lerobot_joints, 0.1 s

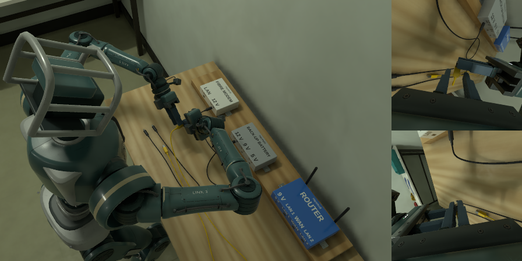R joints 86 35 -103 104 -71 35 -127, 432 20 917, -1 71 -70, -1 -70 -71, 7. L joints 73 48 -86 113 -80 47 -125, 406 40 927, -1 -70 -71, 1 -71 70, 30. Torso joints 390. Base. Camera -56 -603 2033, 37 42 -83, 78 -63 3
{"right_j1.pos": 85.5, "right_j2.pos": 35.5, "right_j3.pos": -103.1, "right_j4.pos": 103.6, "right_j5.pos": -70.8, "right_j6.pos": 35.1, "right_j7.pos": -126.7, "right_grip.pos": 6, "left_j1.pos": 72.7, "left_j2.pos": 48.4, "left_j3.pos": -86.1, "left_j4.pos": 113.0, "left_j5.pos": -79.7, "left_j6.pos": 47.3, "left_j7.pos": -125.4, "left_grip.pos": 27, "t1.pos": 390.1, "forward.pos": 0.0, "left.pos": 0.0, "turn_left.pos": 0.0}

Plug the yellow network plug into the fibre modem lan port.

{"right_j1.pos": 85.5, "right_j2.pos": 35.5, "right_j3.pos": -103.1, "right_j4.pos": 103.6, "right_j5.pos": -70.8, "right_j6.pos": 35.1, "right_j7.pos": -126.7, "right_grip.pos": 0, "left_j1.pos": 71.7, "left_j2.pos": 47.3, "left_j3.pos": -86.6, "left_j4.pos": 112.6, "left_j5.pos": -81.1, "left_j6.pos": 46.0, "left_j7.pos": -125.0, "left_grip.pos": 27, "t1.pos": 390.2, "forward.pos": -0.1, "left.pos": 0.0, "turn_left.pos": 0.0}
